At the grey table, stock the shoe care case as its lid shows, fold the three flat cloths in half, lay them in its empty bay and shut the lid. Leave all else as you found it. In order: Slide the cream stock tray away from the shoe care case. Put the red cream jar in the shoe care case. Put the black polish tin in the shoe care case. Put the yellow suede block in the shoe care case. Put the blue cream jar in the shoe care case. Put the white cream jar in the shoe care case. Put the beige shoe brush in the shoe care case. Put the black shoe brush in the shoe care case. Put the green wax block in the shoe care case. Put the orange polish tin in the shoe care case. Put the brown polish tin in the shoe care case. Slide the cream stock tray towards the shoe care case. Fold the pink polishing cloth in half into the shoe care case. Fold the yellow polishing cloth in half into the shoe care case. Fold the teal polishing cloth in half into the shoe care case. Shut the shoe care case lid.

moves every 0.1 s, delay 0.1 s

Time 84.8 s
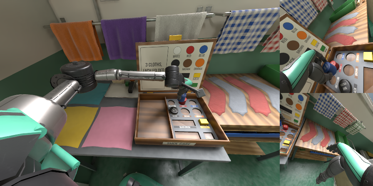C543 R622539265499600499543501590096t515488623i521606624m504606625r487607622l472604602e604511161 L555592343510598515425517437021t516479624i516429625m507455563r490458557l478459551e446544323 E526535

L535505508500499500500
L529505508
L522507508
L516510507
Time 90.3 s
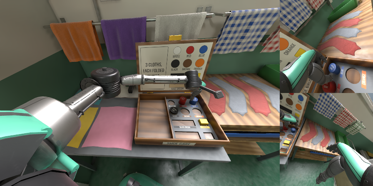C543 R622539265499600499543501590096t515488623i521606624m504606625r487607622l472604602e604511161 L573600349509598516425517437029t515483624i515423625m507457574r490460566l478461560e467549320 E526535

L461490489501501503500t500501500i500499500m500500501e464490507
L454491488501501503500t500501500i500499500e458490506
L449493489500501503500e453492503
L448496490500501503500t500501500i500499500e452494499
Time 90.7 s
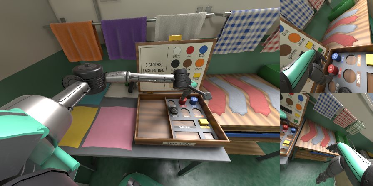C543 R622539265499600499543501590096t515488623i521606624m504606625r487607622l472604602e604511161 L556596345506598518423516438030t515485624i515422625m506457574r490460566l478461560e452545322 E526535

L450496494500501503500
L452498496500501503500t500501500i500499500
L454500499500501503500
L455500502501501503500t500501500i500499500
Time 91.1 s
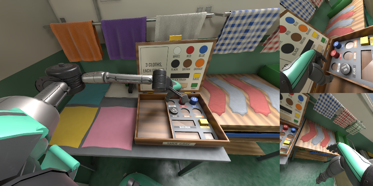C543 R623539265499600499543501590096t515488623i521606624m504606625r487607622l472604602e604511161 L535595342502598519422513439031t515485624i515421625m506457574r490460566l478461560e432544321 E526535

L454500505501501503500
L452500505500501503500t500501500i500499500e458491481
L450500505500501503500t500501500e457491477
L450500505501501503500t500501500i500499500e459492474
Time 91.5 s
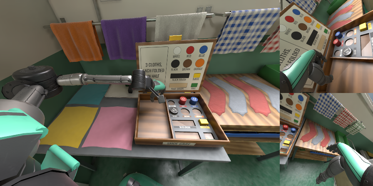C543 R623539265499600499543501590096t515488623i521606624m504606625r487607622l472604602e604511161 L515595344499598520420511440033t515486624i515420625m506457574r490460566l478461560e414542314 E526535

L450501505501501503500t500501500
L452500507t500501500i500499500
L454500507500500503500
L457500507500501503500t500501500i500499500
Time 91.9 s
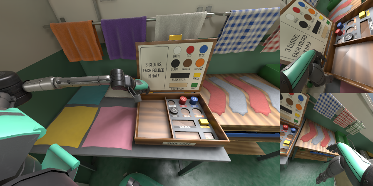C543 R622539265499600499543501590096t515488623i521606624m504606625r487607622l472604602e604511161 L494594346496598521420510441034t515487624i515419625m506457574r490460566l478461560e397538302 E526535

L462500507501501503500
L466500507501501503500t500501500i500499500
L472500507
L478500509501501502500
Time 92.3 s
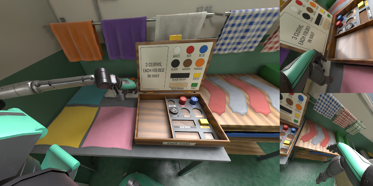C543 R622539265499600499543501590096t515488623i521606624m504606625r487607622l472604602e604511161 L478594349492597523418507443035t515488624i515418625m506457574r490460566l478461560e387537290 E526535

L484501516501501503500
L489502524
L493505535501500502500
L495506544501500502500
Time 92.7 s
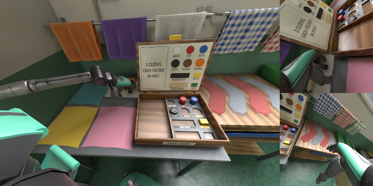C543 R622539265499600499543501590096t515488623i521606624m504606625r487607622l472604602e604511161 L472595357490597524418505444035t515488624i515418625m506457574r490460566l478461560e386536288 E526535

L497507547
L500507546501501501500
L508507542e524503527
L518507538e528502529
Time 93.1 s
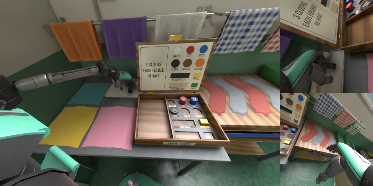C543 R622539265499600499543501590096t515488623i521606624m504606625r487607622l472604602e604511161 L471598377488596524417503444035t515488624i515418625m506457574r490460566l478461560e393538297 E526535

L528506536
L533508533
L532508528
L526510521
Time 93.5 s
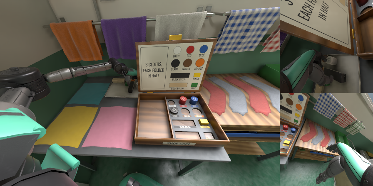C543 R622539265499600499543501590096t515488623i521606624m504606625r487607622l472604602e604511161 L482601391488596524417503445035t515488624i515418625m506457574r490460566l478461560e406540309 E526535

L517514514
L511518509
L506518506
L503514503
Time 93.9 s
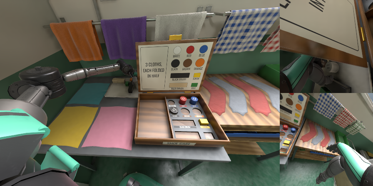C543 R622539265499600499543501590096t515488623i521606624m504606625r487607622l472604602e604511161 L489608397488596524417503445035t515488624i515418625m506457574r490460566l478461560e417543315 E526535

L500507501
hold
hold
hold
hold
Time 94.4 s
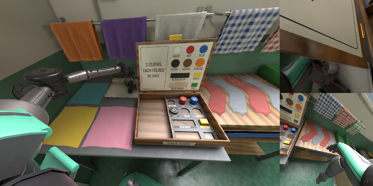C543 R622539265499600499543501590096t515488623i521606624m504606625r487607622l472604602e604511161 L490611398488596525417504445035t515488624i515418625m506457574r490460566l478461560e418545316 E526535

hold
hold
L501500499
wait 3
Lt500495500i500505500
hold
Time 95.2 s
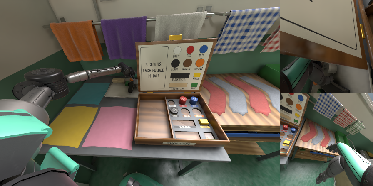C543 R622539265499600499543501590096t515488623i521606624m504606625r487607622l472604602e604511161 L490611398488596525417504445035t515488624i515418625m506457574r490460566l478461560e418545316 E526535

Lt500495500i500505500
Lt500496500i500505500
Lt500496500i500505500
Li500505500
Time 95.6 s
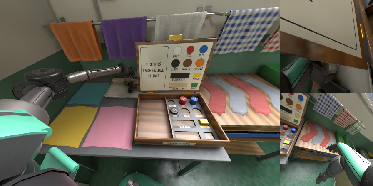C543 R622539265499600499543501590096t515488623i521606624m504606625r487607622l472604602e604511161 L490611398488596525417504445026t515482624i515425625m506457574r490460566l478461560e418545316 E526535

Lt500496500i500505500
Lt500496500i500505500
Lt500498500i500503500
Lt501490498i501510498m500500498r500500498l501500498
Lt502483496i503517495m500500497r500500497
Lt502480495i503519494m500500497l501500497
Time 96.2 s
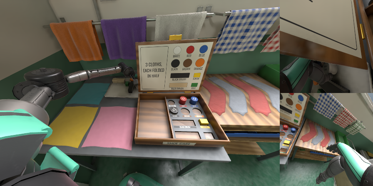C543 R622539265499600499543501590096t515488623i521606624m504606625r487607622l472604602e604511161 L490611398488596525417504445021t515479624i515429625m507457573r490460565l479461559e418545316 E526535

Lt502479495i503520494m500500497r500500497
Lm500500497r500500497l501500498
Lm500500497l500500498
Lm500500497r500500497l500500498
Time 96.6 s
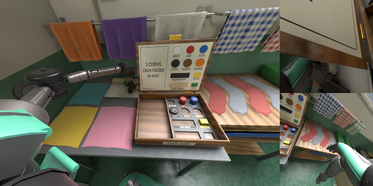C543 R622539265499600499543501590096t515488623i521606624m504606625r487607622l472604602e604511161 L490611398488596525417504445020t515479624i516430625m507457569r490460561l479461556e418545316 E526535

hold
Lm500500497r500499497l500499498
hold
L500496500i502519495m500500497r500499498l500499498
L500491500
L499484499
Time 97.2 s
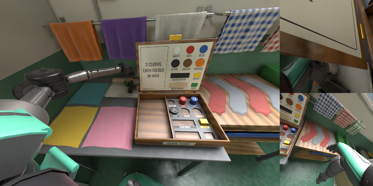C543 R622539265499600499543501590096t515488623i521606624m504606625r487607622l472604602e604511161 L490611398488596525417504445020t515479624i516430625m507457565r490459558l478459553e418545316 E526535

L497479497m500499499r500499499l500499499e494489498
L494477494
L491479491
L484484486i502520495m500499499r499499499
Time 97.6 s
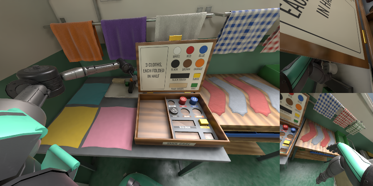C543 R623539265499600499543501590096t515488623i521606624m504606625r487607622l472604602e604511161 L489603397488596525417504445021t515479624i516430625m507456563r490459557l478459552e415541315 E526535

L475485480
L469486472
L467488466
L472490463
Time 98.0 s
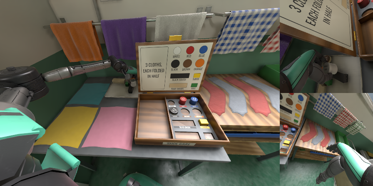C543 R623539265499600499543501590096t515488623i521606624m504606625r487607622l472604602e604511161 L479597388488596525417504445021t515479624i515430625m507455563r490458556l478458551e404539307 E526535

L482492462
L492492459
L499493455
L503494453
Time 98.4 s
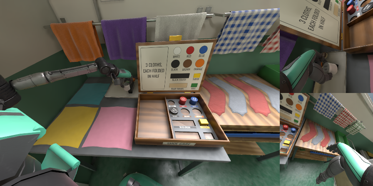C543 R623539265499600499543501590096t515488623i521606624m504606625r487607622l472604602e604511161 L471593372488596526417505445021t515479624i515430625m507455563r490458556l478458551e392537295 E526535

L506495454
L509497462
L513498473
L519499483499501501500
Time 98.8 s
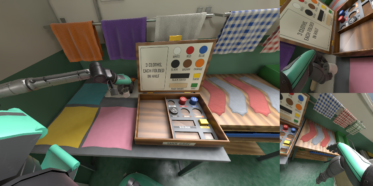C543 R623539265499600499543501590096t515488623i521606624m504606625r487607622l472604602e604511161 L473591354488596526417504445021t515479624i515430625m507455563r490458556l478458551e386536288 E526535

L526500487
L534500489499502500500
L541500490e524502531
L546500491500501500500
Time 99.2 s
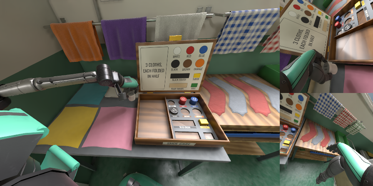C543 R623539265499600499543501590096t515488623i521606624m504606625r487607622l472604602e604511161 L484591347488596525416503446021t515479624i515430625m507455563r490458556l478458551e390537294 E526535

L549499492500502500500
L549500492500502500500
L547499494
L545500497500501500500e541501526
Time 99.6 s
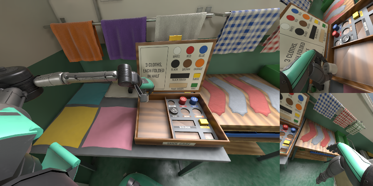C543 R622539265499600499543501590096t515488623i521606624m504606625r487607622l472604602e604511161 L504591344488596525415503448021t515479624i515430625m507455563r490458556l478458551e405538309 E526535

L545501500500502500500e541501522
L546501505e543502519
L547503509500502500500e545503516
L544505512e542504512
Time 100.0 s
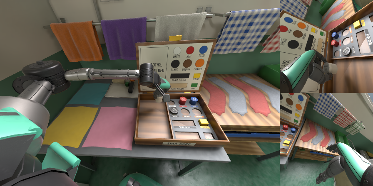C543 R623539265499600499544501590096t515488623i521606624m504606625r487607622l472604602e604511161 L524591344488596525414503449021t515479624i515430625m507455563r490458556l478458551e424539319 E526535

L539507514501501499500e538504508
L530508513501501499500
L520511510
L511515508
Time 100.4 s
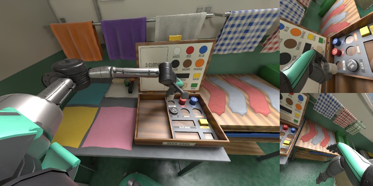C543 R623539265499600499543501590096t515488623i521606624m504606625r487607622l472604602e604511161 L540594350488596525413502451021t515479624i515430625m507455563r490458556l478458551e440541322 E526535

L507520506500501499500
L504521504
L502518503
L500512502
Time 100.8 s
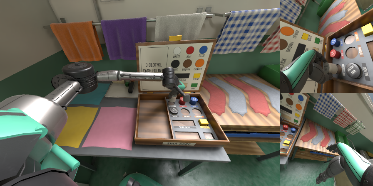C543 R623539265499600499543501590096t515488623i521606624m504606625r487607622l472604602e604511161 L544602352489596525412503452021t515479624i515430625m507455563r490458556l478458551e444545322 E526535

L500505500
hold
hold
hold
